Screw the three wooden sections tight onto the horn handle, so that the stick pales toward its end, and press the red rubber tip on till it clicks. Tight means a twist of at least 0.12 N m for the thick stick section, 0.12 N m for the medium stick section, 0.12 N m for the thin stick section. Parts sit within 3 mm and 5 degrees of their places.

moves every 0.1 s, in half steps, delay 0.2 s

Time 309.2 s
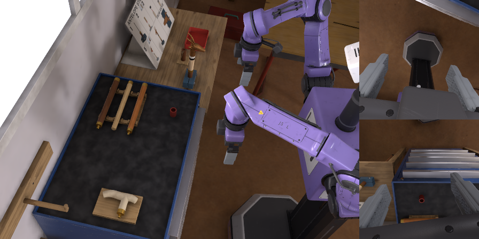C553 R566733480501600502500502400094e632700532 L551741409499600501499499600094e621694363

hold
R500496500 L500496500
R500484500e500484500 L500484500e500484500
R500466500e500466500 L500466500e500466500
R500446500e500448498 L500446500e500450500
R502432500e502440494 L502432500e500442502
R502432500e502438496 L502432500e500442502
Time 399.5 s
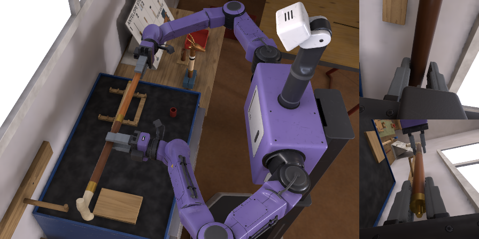C553 R473748487478503402499400497021e566739566 L457748416402501519498400496029e536730327

R487498433 L498500480
R490498455 L499500486
hold
R499498488
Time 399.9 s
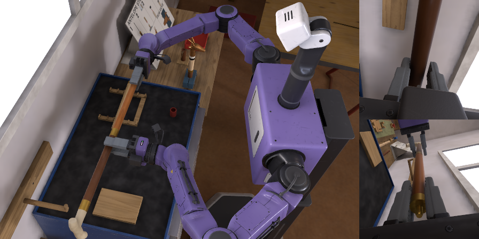C553 R471748474479504402499400497021e560741563 L456748413402501519498400496029e538731324

hold
hold
hold
L500498500500500500471
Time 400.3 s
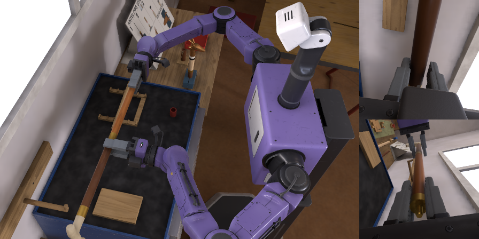C553 R470748472479504402499400497021e559741563 L456748412402501519499400496029e538731324

hold
hold
hold
hold
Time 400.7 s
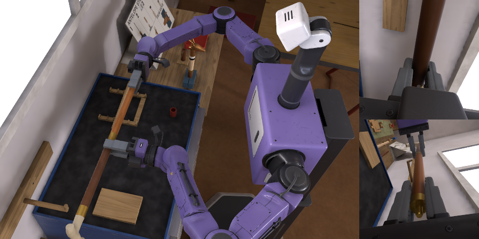C553 R470748472479503402499400497021e559742563 L456748412402501519498400496023e538731324

hold
R502500500498500500525
hold
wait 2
R500498502503498508500 L500498494
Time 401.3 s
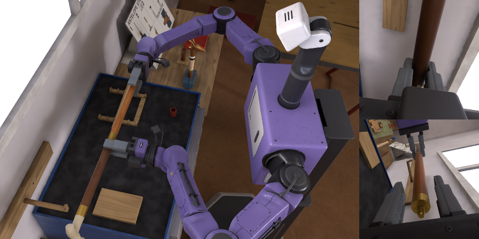C553 R470748472479502402499400498046e559742563 L456748412402501519498400495023e538731324

R502498506506498520500 L497498482
R503500514511498543500 L493498458
R504504524520500571500 L486500429
R501520534542496581500 L482498401
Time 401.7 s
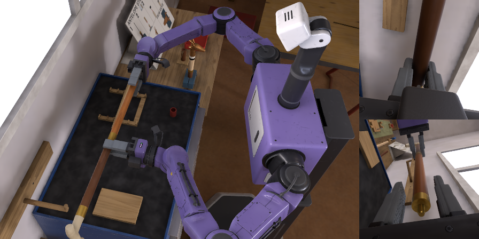C553 R470748472479502402504400497046e559742563 L456748411402501520498400495023e540731323

R494544547574490572500 L479496383
R486564557601484556500 L478496375
R481580570616480541500e479452494 L476498375
R478586576623476532500 L477502391
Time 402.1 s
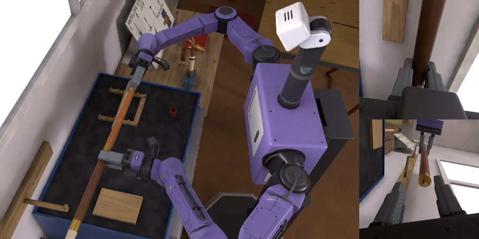C553 R471751477479518404542413474046e560739563 L453748397402501520498400495023e551732314

R476588582624470526500 L481500415
R476584584624462520500 L490500445
R477580588624456514500 L494498468
R479574592623448506500
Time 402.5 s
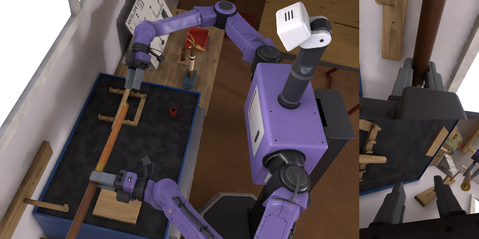C553 R468763486482569430562452438046e554732560 L449748381402501520498400495023e559733309

R481570592622444496500
R483564594619442487500
R483560592619440479500
R483554590614442469500
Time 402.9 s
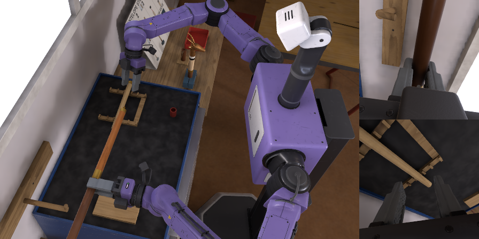C553 R466778500494599488583498444046e542722550 L448748378402501519498400495023e560733309

R485548585609444461500
R486538575595452460500
R488526557576464466500
R491516537550476476500
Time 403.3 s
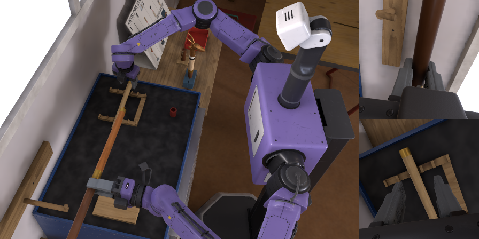C553 R464787511505592539595507470046e530715531 L448748378402501519498400495023e560733309

R497508518529488486500
hold
hold
hold
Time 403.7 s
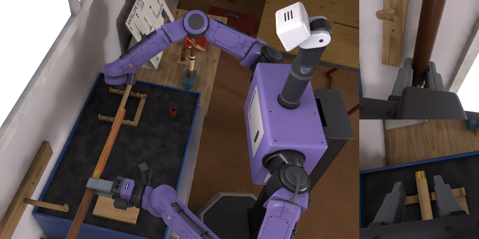C553 R463790517510577564599500484046e526716521 L448748378402501519498400495023e560733309

hold
R502510500
R502522504
R505544510
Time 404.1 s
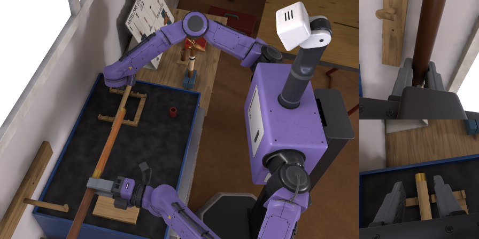C553 R463791517510576564599500484046e525716520 L448748378402501519498400495023e560733309

R505562518
R505566518
R503558516
R503542510
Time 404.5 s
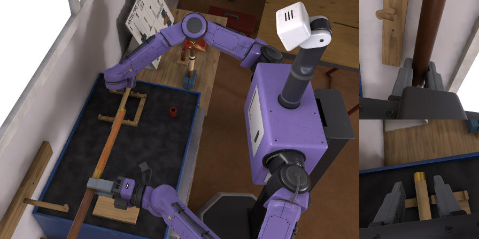C553 R463797519510576564599500484046e524720521 L448748378402501519498400495023e560733309

R502528506500500500500 L502498500
hold
hold
hold
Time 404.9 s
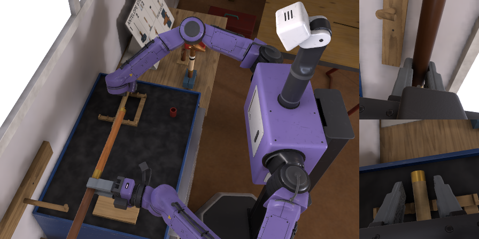C553 R464804520510576564599500484046e524724521 L448748378402501519498400495023e560733309

R500500500500500500460
R500500500500500500460
R500500500500500500468
hold
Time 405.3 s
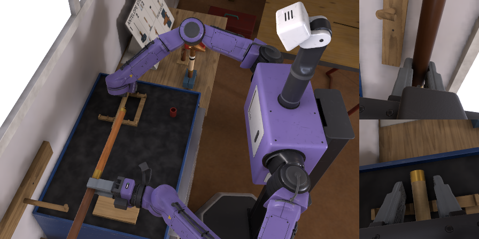C553 R464804520510576564599500484020e524724521 L448748378402501519498400495023e560733309

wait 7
R500498500
hold
hold
R500480500
R500460498500498500500
R500434494500480498500
R497418488500460494500
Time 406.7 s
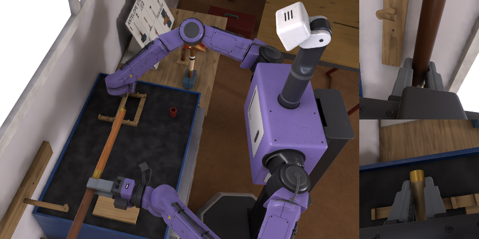C553 R463803520510576564599500484020e524723521 L448749378402501519498400495023e560733309

R494412480499434490500
R494416470499416488500
R497424458501406488500
R500432446503400488500
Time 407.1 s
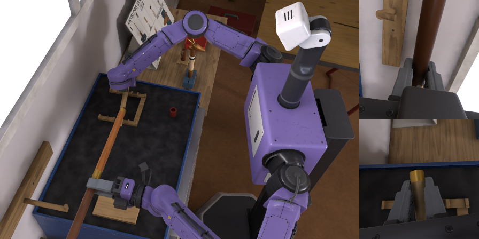C553 R463791518498576565600497506020e528713526 L448748378402501519498400495023e560733309

R501440436505398488500
R503446430507398487500
R504450427509398489500
R506452423509398489500
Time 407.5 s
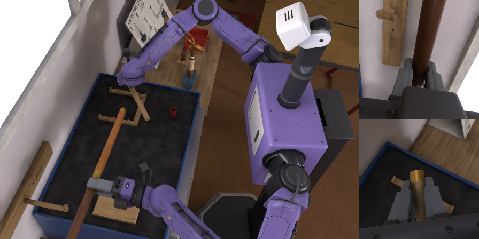C553 R464781511470576558582490556020e536704532 L448748378402501519498400495023e560733309

R508452421511398491500
R508452419511398493500
R510452417512398495500
R512452417512398497500
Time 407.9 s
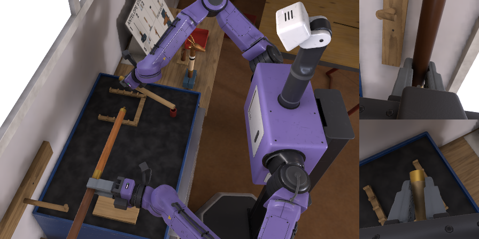C553 R465774501447576539540482590020e543700538 L448748378402501519498400495023e560733309

R514452417512396499500
R514450417512396501500
R516450419512396503500
R516450419512398505500
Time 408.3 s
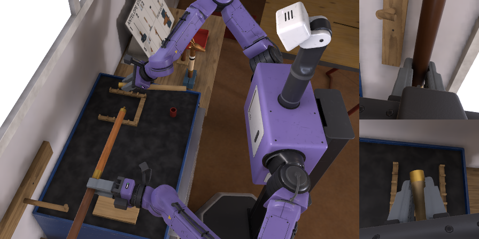C553 R466765488434575507480474595020e549700545 L448748378402501519498400495023e560733309

R518450418511398507500
R520450418511398507500
R520448420509396509500
R520448424507398510500
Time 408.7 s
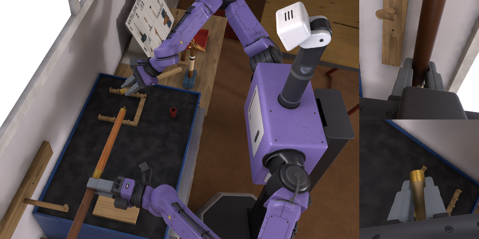C553 R467759478436574480440468573020e553702550 L449748378402501519498400495023e560733309

R516456427505410510500
R511464431503426510500
R504478446500450506500
R501490460
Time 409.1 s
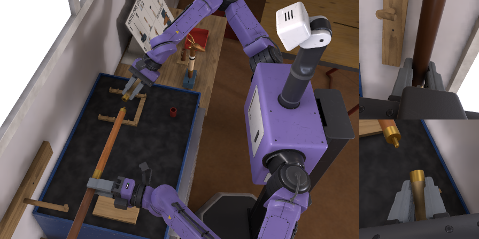C553 R468751465452572451412461528020e552705551 L449748378402501519498400495023e560733309

hold
R501498490
hold
hold
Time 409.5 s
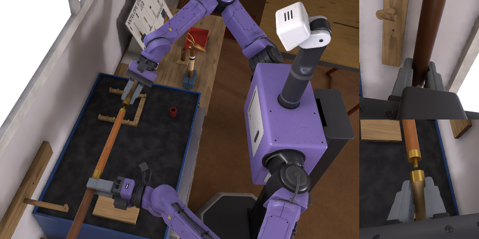C553 R468749460457572445410460518020e549706549 L448748378402501519498400495023e560733309

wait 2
R500500500
R500502500
R500502498
R500500496
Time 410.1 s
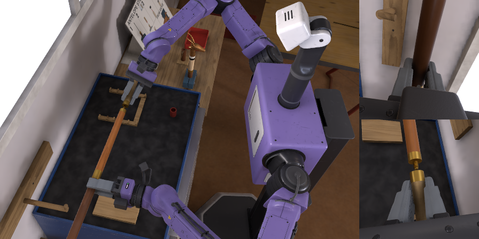C553 R468749460457572445410460518020e549706549 L448748378402501519498400495023e560733309

R500500494
R499498492
R499500492
R499500490
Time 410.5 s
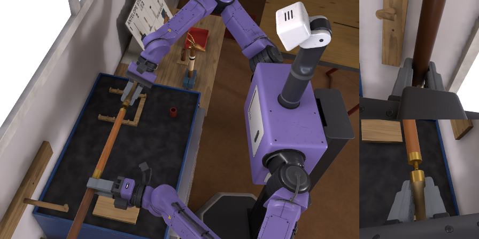C553 R467750459457572445410460518020e548706548 L448748378402501519498400495023e560733309

R499500492
R499498492
R499498492
R499498490
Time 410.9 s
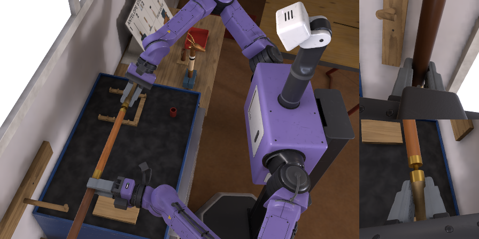C553 R467750458457572445410460518020e547706547 L448748378402501519498400495023e560733309

hold
R502498494
hold
hold
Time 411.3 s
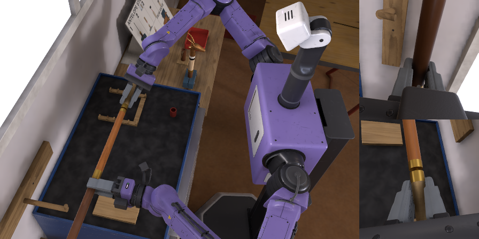C553 R467750456457572445410460518020e547705547 L448748378402501519498400495023e560733309

hold
R502500500497500486500
R502500500494500470500
R502500500491500457500
R502502500490500451500
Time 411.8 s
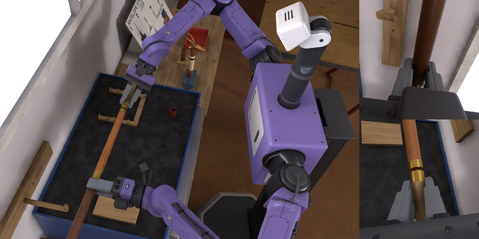C553 R467750456459572445409462518020e546706546 L449748378402501519498400495023e560733309

R504500498490500449500
R504500498488500453523
R506498496491500465500
hold
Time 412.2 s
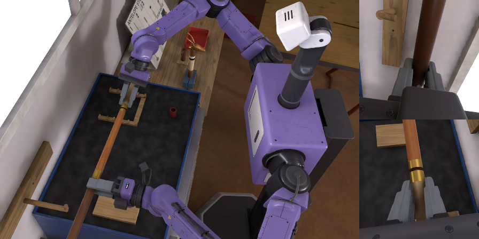C553 R467750456478577441403488520020e541708542 L448749378402501519498400495023e560733309

hold
R502500504
R503500518498500502500
R507500540498500504500
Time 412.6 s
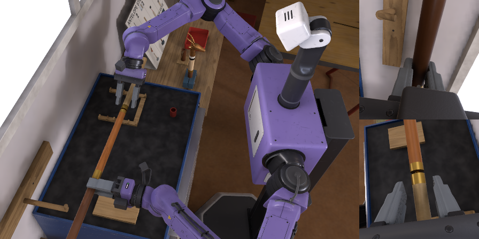C553 R467750456488578438402500520043e540709541 L448749378402501519498400496023e560733309

R516502577497500510500
R525502612493500515500
R531504640491498519500
R534506656492498521500
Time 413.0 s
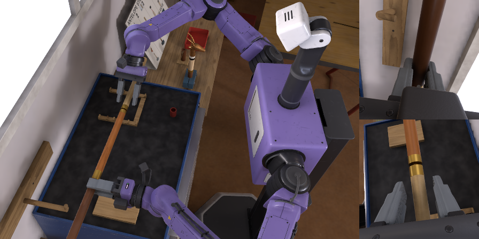C553 R468751462485577437402497520043e545711548 L448749378402501519498400496023e560733309

R537508662492498523500
R534508656490496525500
R528506622476488530500
R523502582459476537500
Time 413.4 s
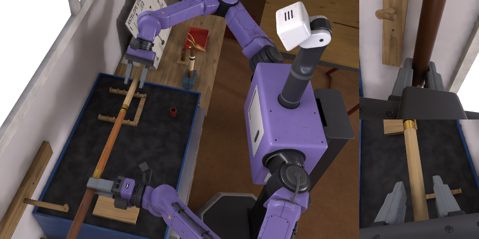C553 R474752489476570433403485519043e562720563 L448748378402501519498400496023e560733309

R516498547441466547500
R510496527432464553500
R506492520428468558500
R501490518430474558500
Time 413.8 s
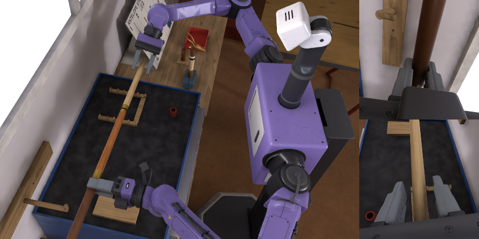C553 R477752498474550417405471512043e573730568 L449748378402501519498400496023e560733309

R501490518440482549500
R501492514455488538500
R501494508472494522500e490520497 Le500500498
hold
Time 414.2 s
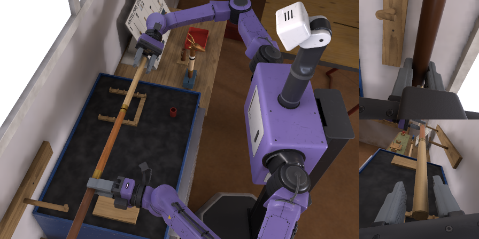C553 R477751501479508403416447514043e573734568 L448748378402501519498400496023e560733309

hold
hold
hold
hold
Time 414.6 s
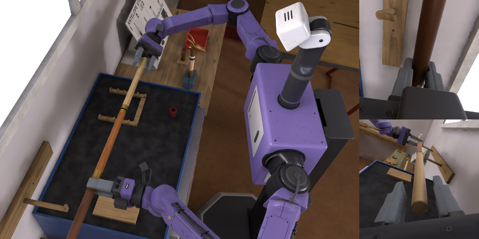C553 R476751501480502402419444516043e572736568 L448748378402501519498400496023e560733309

R502498504498500500500
R503498508498500502466
hold
R502498506
R502498502498500500500
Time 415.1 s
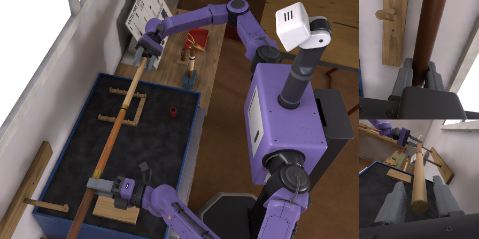C553 R477751502480501402419444516018e572736568 L448748378402501519498400496023e560733309

R502498502497500492500
R502500502488500453500
R502500502479500405500
R502500502469502366500
R502500502464502348500
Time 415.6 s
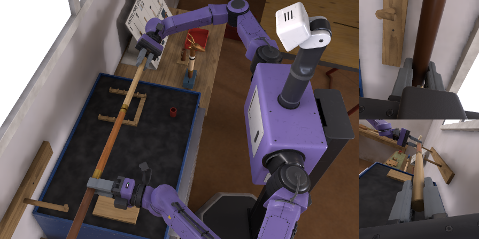C553 R477751502480500402410460519018e572736568 L449749378402501519498400496023e560733309

R502498502464502342500
R502498502463502340500
R502498502463502338500
R502498502463502338500
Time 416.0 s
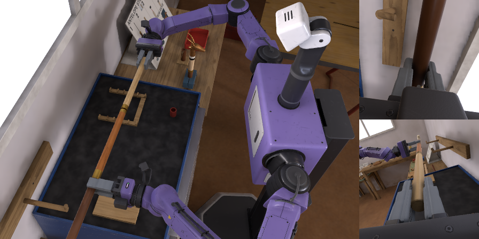C553 R479752501479499402411542519018e573736568 L448748378402501519498400496023e560733309

R500500502463502338500
R500500502463502338500
R500500502463502338500
R500500502463502336500
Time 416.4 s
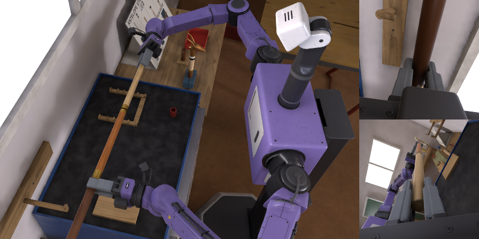C553 R481752501477498403465593507018e572736568 L448748378402501519498400496023e560733309

R500498502463502336500
R500498502463502338500
R500498502463502338500
R500498502463502338500
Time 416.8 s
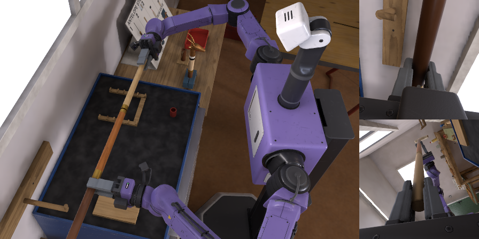C553 R481749500476500403557581485018e572736568 L448749378402501519498400496023e560733309

R500500502463500338500
R502500502463500338500
R502502502463500338500
R502500502463500338500
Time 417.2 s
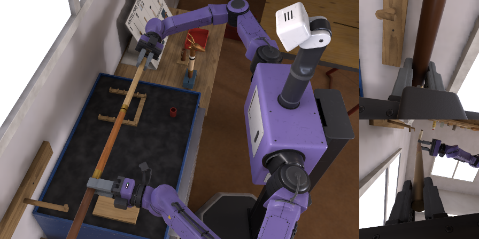C553 R480748501476501403596517476018e572736568 L448748378402501519498400496023e560733309

R502500502463500338500
R500500502463500338500
R500500502463500338500
R502500502467500354500
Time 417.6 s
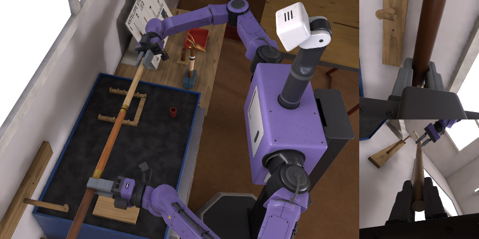C553 R478747501477502403573434481018e572736568 L449748378402501519498400496023e560733309

R502500502485500433500
R502500502506500528515
R502498502522500605513
R502498502531500644500
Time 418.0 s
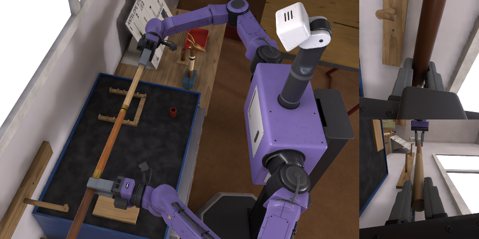C553 R477748501478502402518402494018e572736568 L448749378402501519498400496023e560733309

R502498500534500658500
R502500500537500662500e502512500 Le500500498
R502500500537500664500
R502498500537500664500
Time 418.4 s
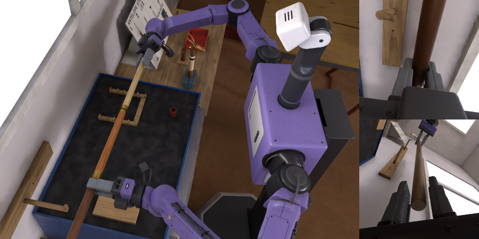C553 R478747501477502403578440480031e573737568 L448749378402501519498400496023e560733309

R502498500537500664500
R500498502537500664500
R500500502537500664500
R500500502537500664500
